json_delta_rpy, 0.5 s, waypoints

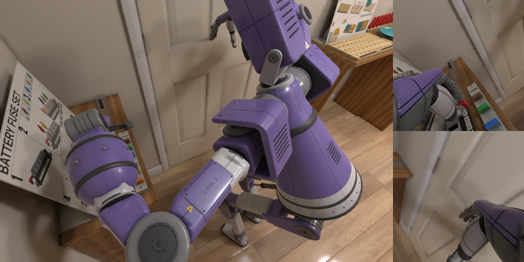R 436 -212 221, 0 0 -100, 100 0 0, 96, tips 15 -12 123, 21 106 124, 4 106 125, -13 107 122. L 457 383 88, 7 -3 -100, -91 40 -7, 4, tips 15 -37 124, 23 -56 125, 6 -57 125, -10 -41 57. Base. Camera -11 514 588, 42 -51 -75, -77 -63 0

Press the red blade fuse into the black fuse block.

{"right": {"position": {"x": 0.0, "y": 0.0, "z": 0.2}}, "left": {"position": {"x": -69.1, "y": 88.2, "z": -4.6}, "rotation": {"roll": 0.4, "pitch": 0.9, "yaw": 0.0}, "grip": 0.00, "thumb": {"thumb_x": 1.9, "thumb_y": -12.8, "thumb_z": -4.3}, "index": {"index_x": -0.7, "index_y": 6.1, "index_z": -2.1}, "middle": {"middle_x": 0.1, "middle_y": 5.4, "middle_z": -2.1}, "ring": {"ring_x": 0.0, "ring_y": -0.1, "ring_z": -0.3}}}
